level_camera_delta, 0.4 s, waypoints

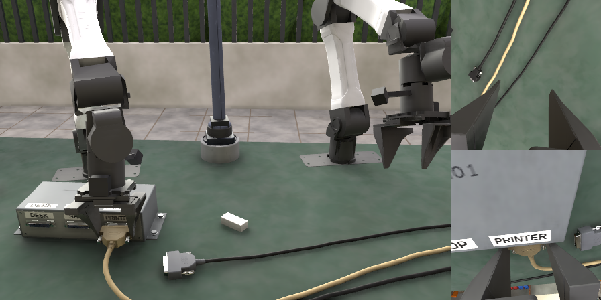R -193 421 627, -1 97 -26, 100 2 0, 54. L 320 339 715, 2 91 -41, -55 35 76, 75. Camera 460, -1 40 92, 100 1 0

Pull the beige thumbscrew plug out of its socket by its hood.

R498495471487520497490
